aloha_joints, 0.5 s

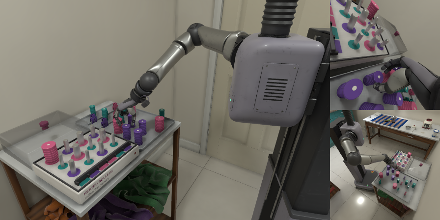R joints 103 55 50 114 42 43 -102, 500 -152 80, 0 0 -100, 99 13 0, 38, tips 12 14 105, 20 64 105, 5 64 105, -8 34 55. Torso joints 811. Base. Camera 201 563 521, 17 -88 -45, -98 -19 1
[1.796, 0.955, 0.868, 1.991, 0.727, 0.754, -1.776, 0.47, 0.012, 0.014, 0.105, 0.020, 0.064, 0.105, 0.005, 0.064, 0.105, -0.008, 0.034, 0.055, 0.811, 0.000, 0.000, 0.000]

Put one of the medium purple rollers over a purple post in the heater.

[1.757, 0.938, 0.866, 1.966, 0.683, 0.738, -1.742, 0.18, 0.012, 0.019, 0.104, 0.020, 0.060, 0.105, 0.005, 0.061, 0.106, -0.008, 0.034, 0.055, 0.811, 0.000, 0.000, 0.000]
